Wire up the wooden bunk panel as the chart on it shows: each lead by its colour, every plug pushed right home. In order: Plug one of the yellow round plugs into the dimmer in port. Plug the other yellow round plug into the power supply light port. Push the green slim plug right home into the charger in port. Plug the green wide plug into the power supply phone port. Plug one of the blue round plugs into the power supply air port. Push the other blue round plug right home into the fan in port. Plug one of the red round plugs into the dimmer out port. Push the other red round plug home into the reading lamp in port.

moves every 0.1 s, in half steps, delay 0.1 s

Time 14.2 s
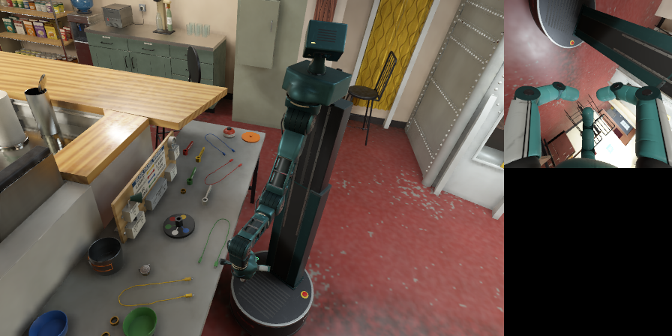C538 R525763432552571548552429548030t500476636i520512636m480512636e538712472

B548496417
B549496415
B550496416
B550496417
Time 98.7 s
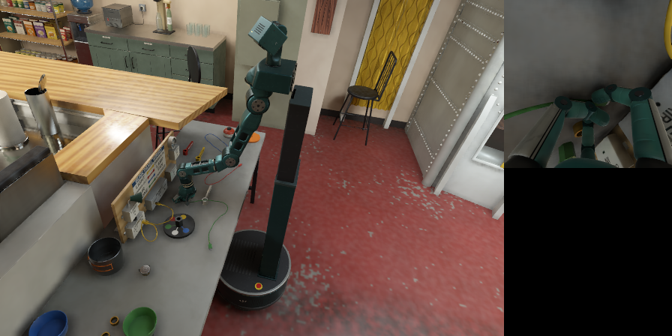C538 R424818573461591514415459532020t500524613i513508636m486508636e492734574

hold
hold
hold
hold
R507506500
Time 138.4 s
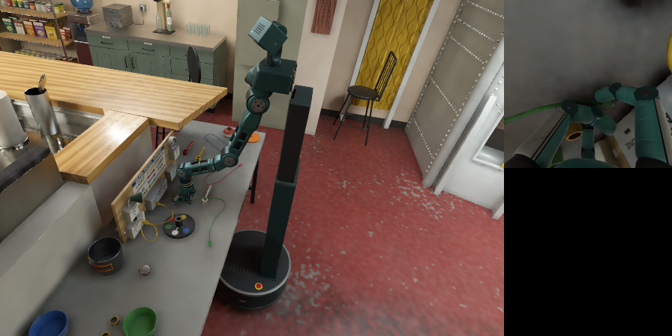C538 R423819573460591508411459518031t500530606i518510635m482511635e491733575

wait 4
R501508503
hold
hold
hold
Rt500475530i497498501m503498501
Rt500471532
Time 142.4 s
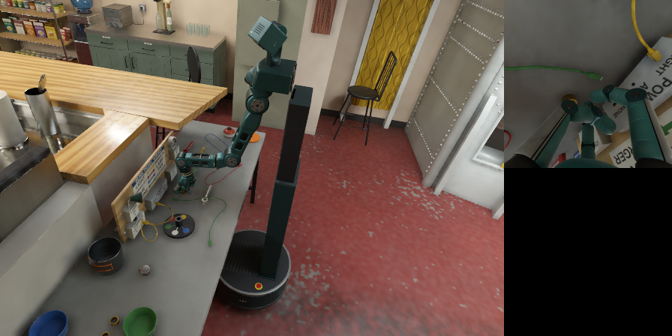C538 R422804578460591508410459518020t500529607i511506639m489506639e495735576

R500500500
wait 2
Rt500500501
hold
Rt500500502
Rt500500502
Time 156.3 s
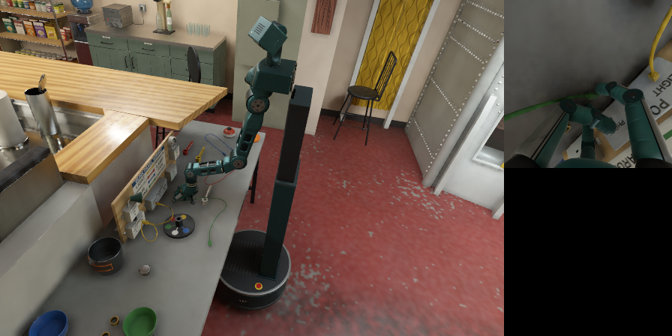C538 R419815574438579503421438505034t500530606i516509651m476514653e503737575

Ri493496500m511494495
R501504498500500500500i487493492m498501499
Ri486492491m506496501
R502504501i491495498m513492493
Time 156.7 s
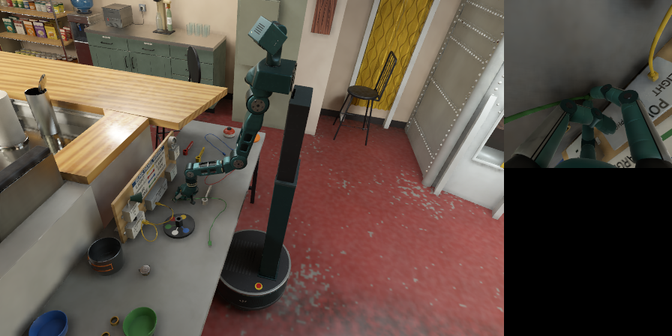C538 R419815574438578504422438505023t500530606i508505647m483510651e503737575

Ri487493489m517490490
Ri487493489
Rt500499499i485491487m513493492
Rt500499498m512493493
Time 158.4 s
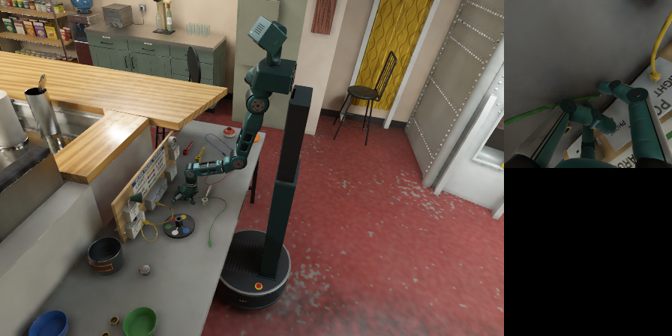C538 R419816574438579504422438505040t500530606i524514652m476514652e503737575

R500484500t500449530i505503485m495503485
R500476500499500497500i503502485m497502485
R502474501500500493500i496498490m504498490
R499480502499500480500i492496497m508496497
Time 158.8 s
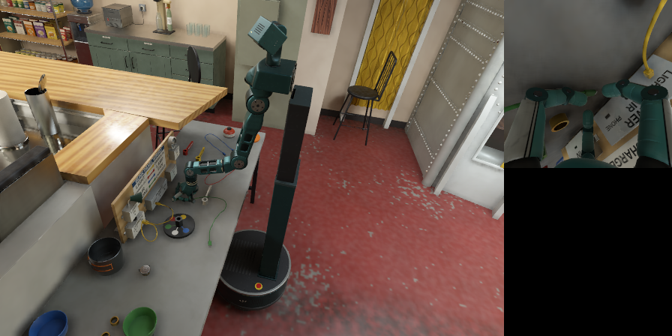C538 R420812574439580504421439505036t500484635i528516638m473516638e504737575

R497490501498500470500t500503500i496498499m504498499
R496496499498500470500t500510498i498499498m502499498
R496500499498500474500t500497500i498499500m502499500
R498502499498500484500t500497499i497498499m503498499
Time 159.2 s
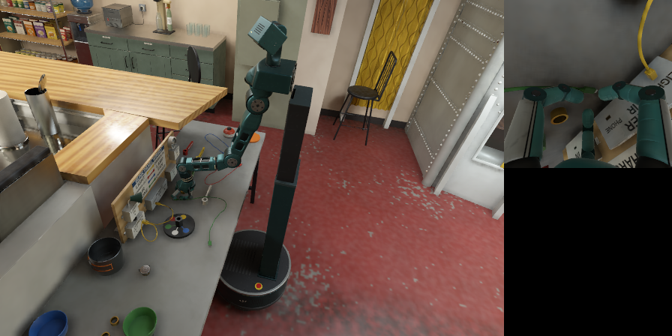C538 R420810574455589503411455506028t500486636i523513636m477513635e495735575

R500500500t500501497i490494495m510494495
R503500499501500498500t500498501i498499501m502499501
Rt500501500i497498499m503498499
R500500500t500495502i502501503m498501503
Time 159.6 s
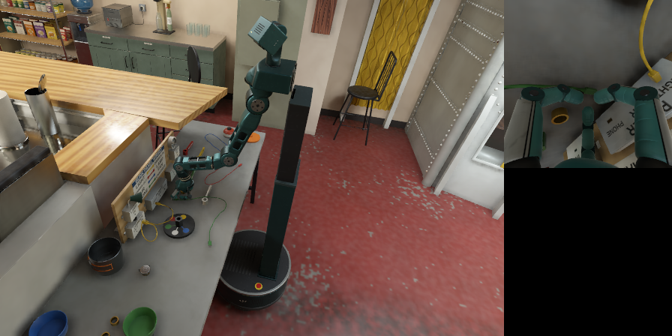C538 R420811574459591502409459506021t500482635i517510634m483510634e491733575

hold
hold
Rt500507508
Rt500508507
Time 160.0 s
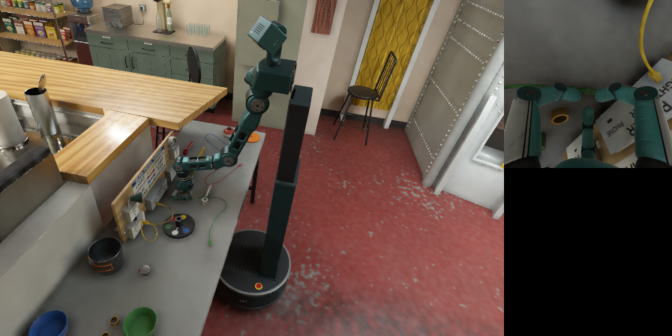C538 R420811574460591503409459506025t500479636i518510636m482510636e490733575

Rt500515498
Rt500520489
Rt500519488
Rt500518487
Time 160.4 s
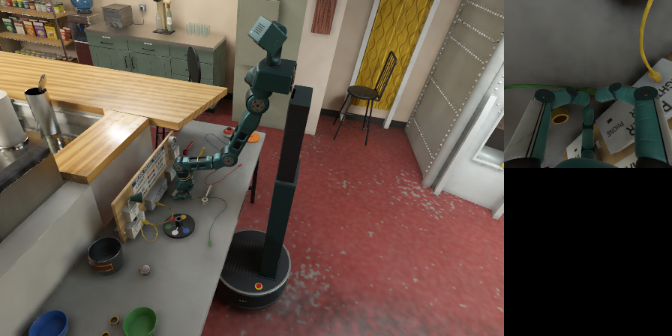C538 R420811574459591503409459506012t500498635i518510636m482510636e490733575

Rt500516485
Rt500515485
Rt500514486
Rt500512487
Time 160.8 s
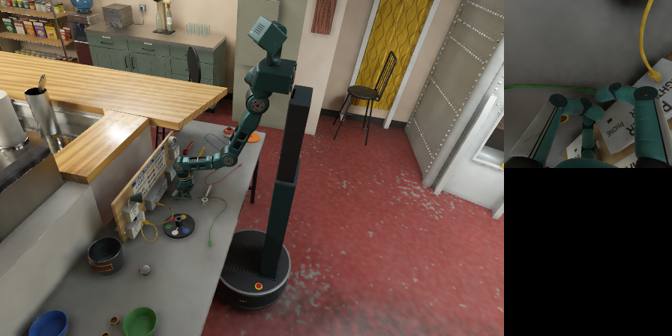C538 R420811574459591503409459506023t500518618i518510636m482510636e491733575

Rt500509490
hold
Rt500503498
hold
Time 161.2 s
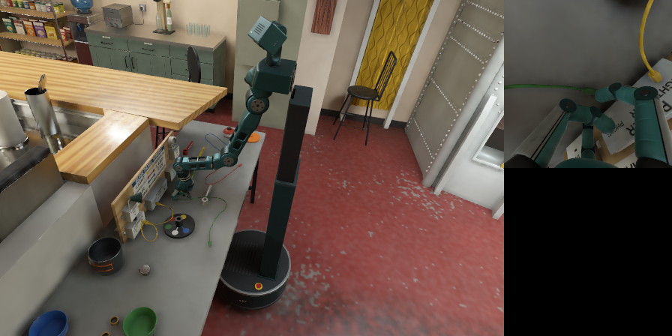C538 R420811574459591503409459506030t500529606i518510636m482510636e491733575

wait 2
Rt500499498
Rt500499497
hold
Rt500500499
hold
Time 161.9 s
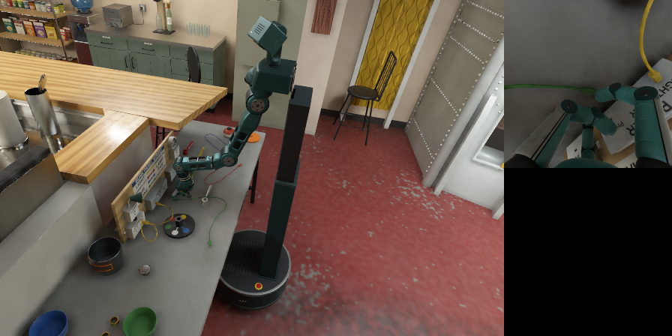C538 R420811574459591503409459506030t500529603i518510636m482510636e491733575

Rt500500501
Rt500500501
Rt500500502
Rt500501502
R500502500
R506508502500498500500t500500498
R511516502500496500500
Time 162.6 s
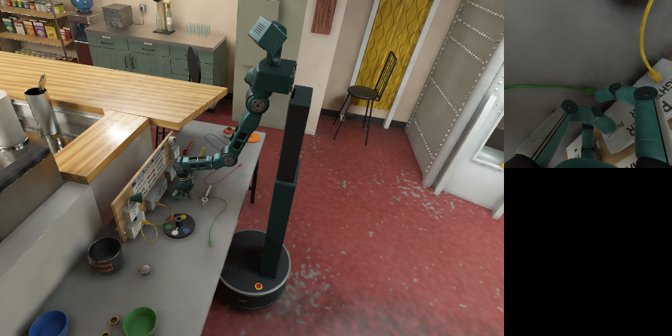C538 R420811574459591503409459506031t500530606i518510636m482510636e490733575

R514526504500496500500t500499498
R511528505500496500500
R505528503
R499524502t500500501
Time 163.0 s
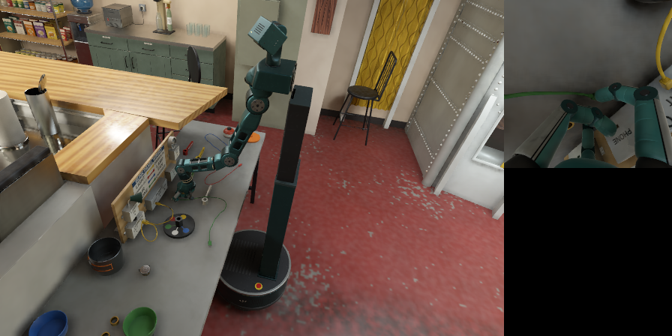C538 R422815574460591501409460503030t500529604i518510636m482510636e491734575

R497518501
R497512501t500500502
R500508500500500500500t500501502
hold
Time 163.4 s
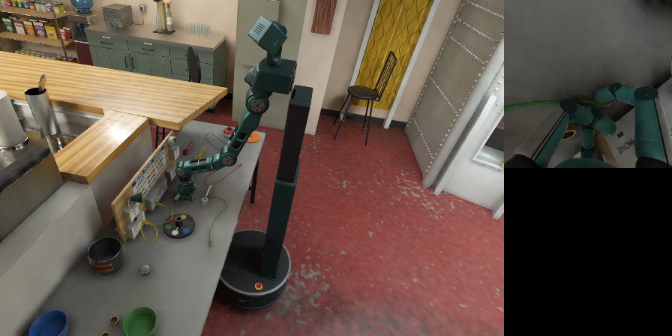C538 R422819575459591501409459503030t500529605i518510635m482510635e489733575

Rt500500498
hold
hold
hold
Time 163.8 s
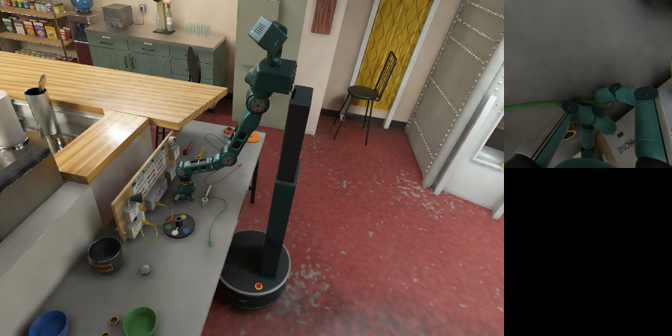C538 R422819575459591501409459503030t500529604i518510635m482510635e490733575

hold
R501508498
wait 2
Rt500481523i498499502m502499502
Rt500467533m503498502
Ri497498502
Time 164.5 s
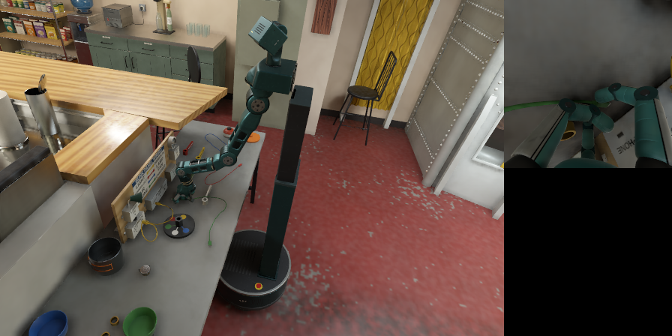C538 R421819574459591501409459503024t500521615i517510635m483510635e489733575

Rt500484514m503498502
Rt500490510i496498500m504498500
Ri495497500m505497500
Rm501500500
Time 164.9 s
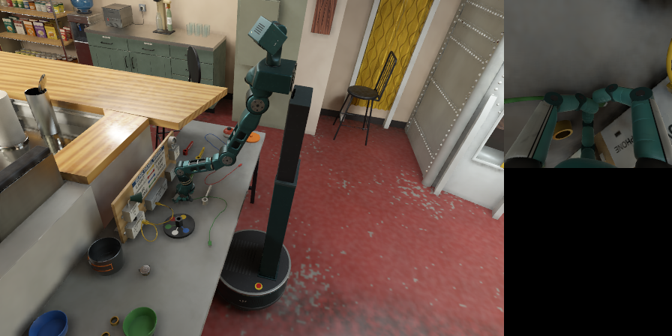C538 R420818574459591501409459503010t500508629i514508637m486508637e489733575

Rt500492507i499500500
Rt500497503i493496494m508496494
Rt500515487i491495493m509495493
Rt500515486i491495494m509495494
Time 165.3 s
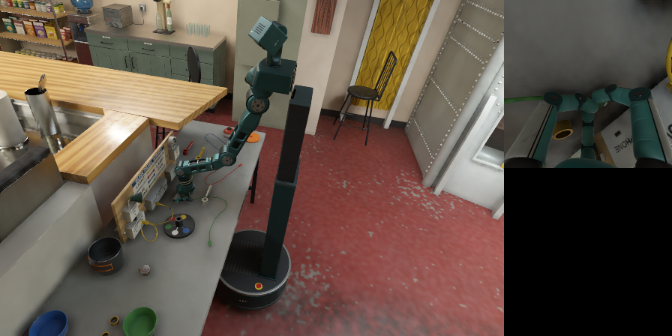C538 R420818574459591501409459503010t500508629i513508637m486508637e489733575

Rt500514485
Rt500512485
hold
Ri492495495
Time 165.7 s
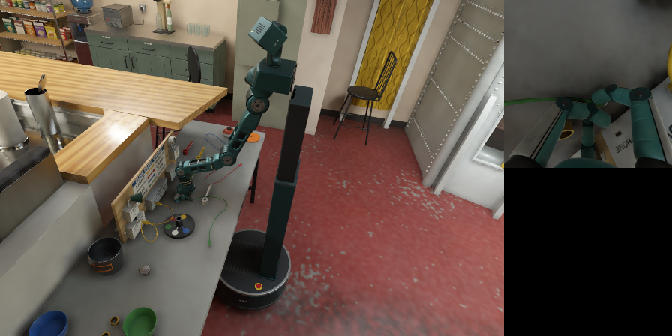C538 R421818574458591501409458503022t500526611i513508636m486508636e489733575

hold
hold
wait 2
R507510500t500499497
Re507512500
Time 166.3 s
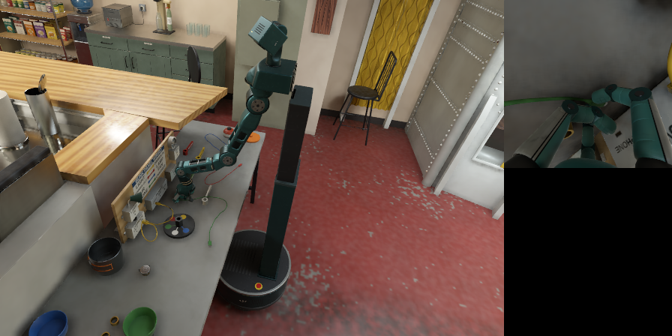C538 R421818574458591501409458503024t500530606i513508636m486508636e489733575

Re512524501
Ri492495496e514532500
Re512528501
R507512500t500500501
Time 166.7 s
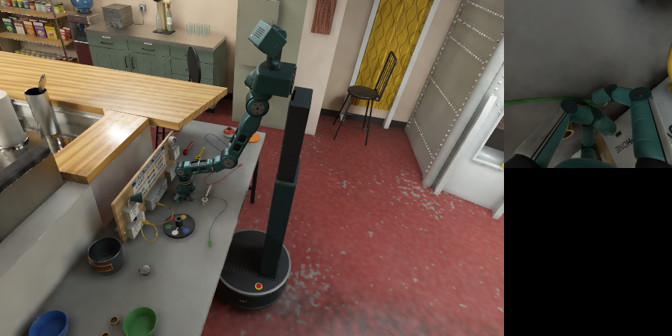C538 R421818574458591501409458503024t500529603i513508636m486508636e491737575

hold
Rt500501502
Rt500501502
hold
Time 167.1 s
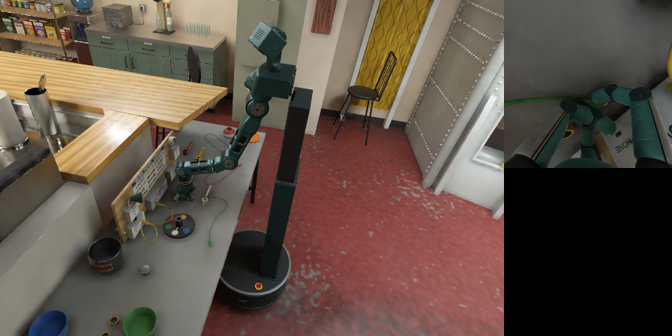C538 R421818574458591501409458503024t500529605i513508636m486508636e491739575

Rt500499499m508495496
R507510500t500499498m508495496
R507506500t500499498m508494496
R507500500
R507490500
R504478501
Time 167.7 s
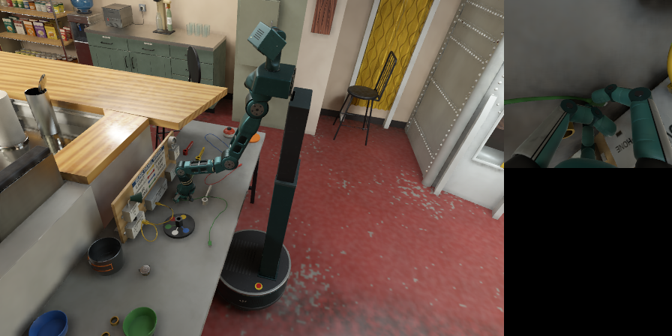C538 R421818574459591501409459503023t500529604i513508637m486508637e492739575

R501466503500502500500t500500501m508495494
R498464511498506496500t500501502i492495494m508495494
R496470524498512489500m508495494
R492480538498518484500i492495494m508495494
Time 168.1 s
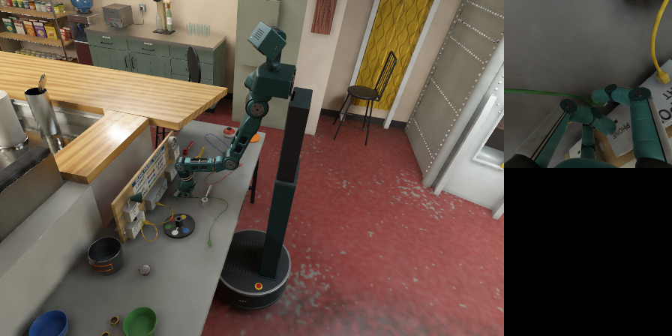C538 R422811576461592502408461506023t500529605i513508637m487508637e493739576

R491494549496522481500t500500498i492495494m508495494
R491502557495526478500
R493504558497526476500
R495504552497524479500
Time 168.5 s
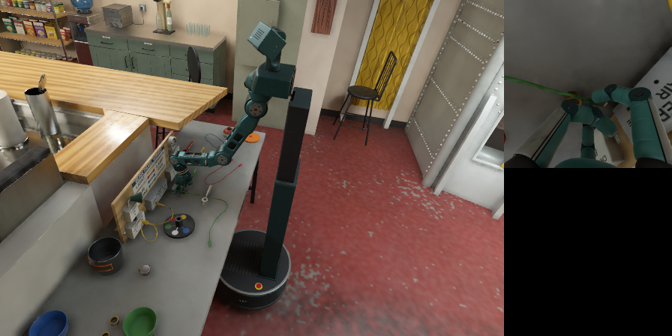C538 R420810586475597505406475522024t500529604i513508637m487508637e483735580

R496502538498518484500
R496500524499512490500
R498500511
hold
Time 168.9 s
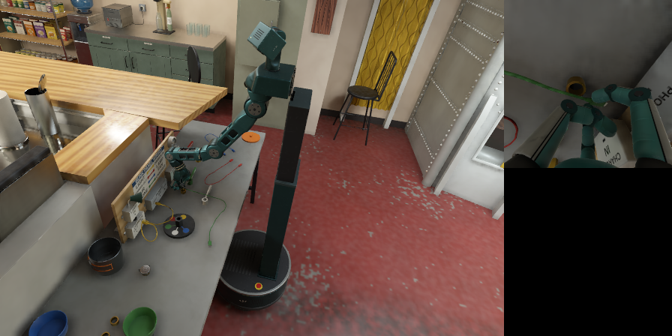C538 R420811594486599505407485533024t500529604i513508637m487508637e473729585

hold
hold
hold
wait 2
R500504500498500499500
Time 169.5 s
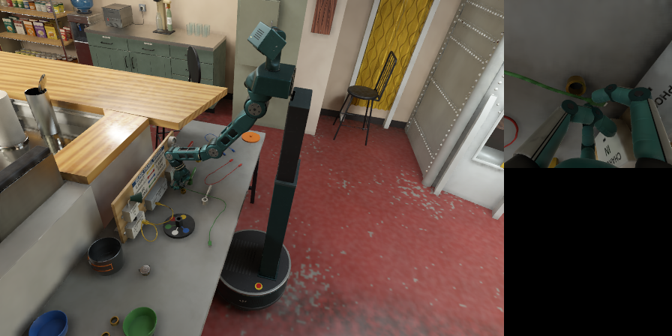C538 R420811594486599506407485533024t500529604i513508637m487508637e473729585

R500510500
R500514500498500499500
R501514498
R500512500498500499500
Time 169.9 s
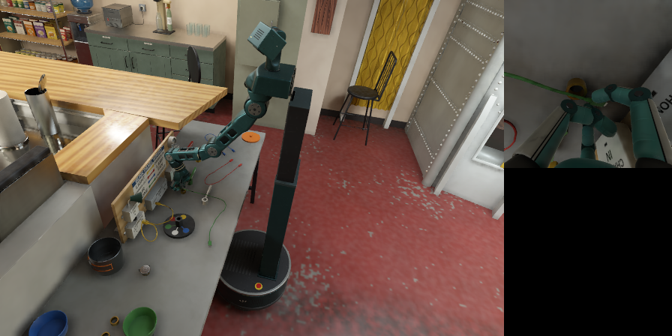C538 R420813594487599505407486533024t500529604i513508637m487508637e471728585

R500508500
hold
hold
hold
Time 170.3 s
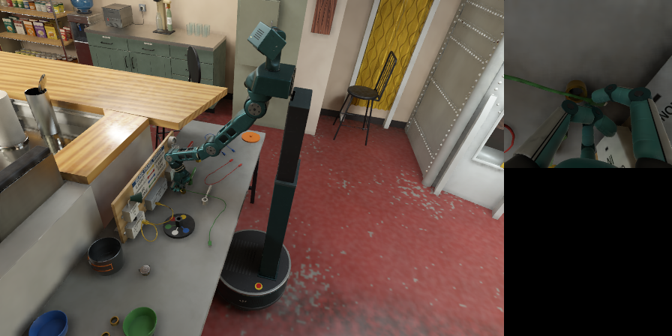C538 R420814594487599504407486533024t500529604i513508637m487508637e469726586

Rt500499500i506504498m494504498
Ri513508507m487508507
Ri513508507m487508507
Rt500500501i505503505m495503505
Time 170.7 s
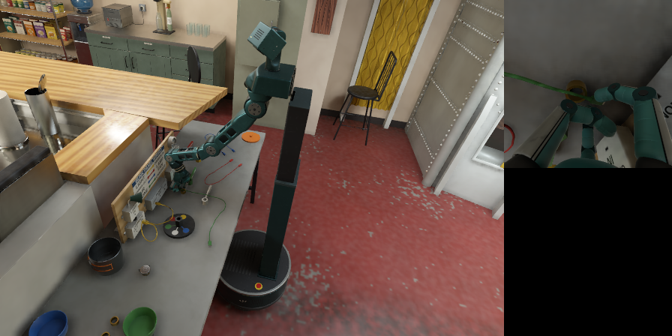C538 R420814594487599504407486533034t500529604i520512639m480512639e469726586

Ri497498503m503498503
Rt500501501i493496502m507496502
Rt500501502i494496502m506496502
Ri497498503m503498503
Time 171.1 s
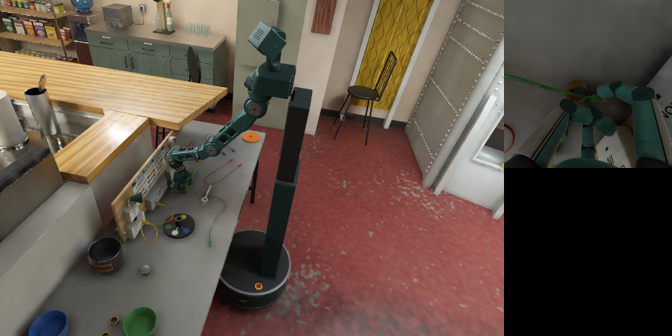C538 R420814594487599504407486533034t500529605i520512644m480512644e469726586

Ri500500503m500500503
Ri501501504m499501504
Ri502501504m498501504
Ri503502504m497502504
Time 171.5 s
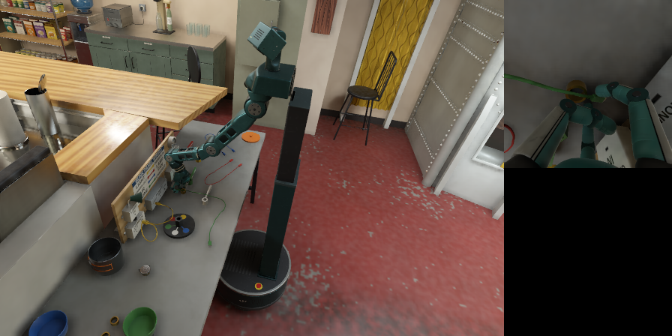C538 R420814594487599504407486533033t500530606i519511648m480511648e469726586

Ri504502503m496502503
Ri503502502m497502502
Rm495503503
R500502500502500504500i502501502m494503504
R498500499503500507500i503502502
